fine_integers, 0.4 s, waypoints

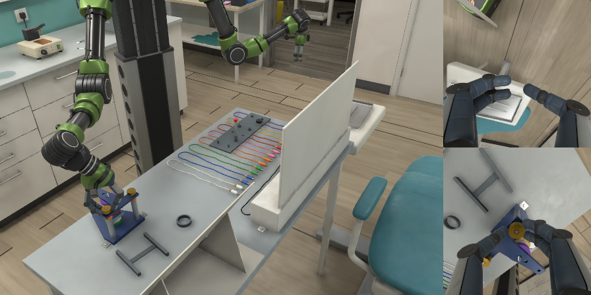R 614 -471 137, 1 -1 -100, -34 -94 0, 22, tips 0 -23 145, 12 17 146, -12 17 146. L 163 708 181, 0 0 -100, -60 80 0, 17, tips 0 18 130, 12 -17 131, -12 -16 130. Base. Camera 1532 -634 909, -71 44 -55, 55 84 -3
61353,-47123,13716,30892,-5467,108,2238,0,-2252,14516,1152,1682,14629,-1151,1709,14639,16290,70847,18127,-9895,29795,-72,1723,0,1783,12969,1151,-1707,13129,-1152,-1593,13021,0,0,0

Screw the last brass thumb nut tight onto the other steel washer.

61301,-47113,13800,31346,-2625,38,125,0,-124,13567,1152,61,13905,-1151,46,13935,16310,70822,18143,-9802,29893,-92,1709,0,1727,12970,1152,-1756,13125,-1152,-1603,13015,24,-46,-4
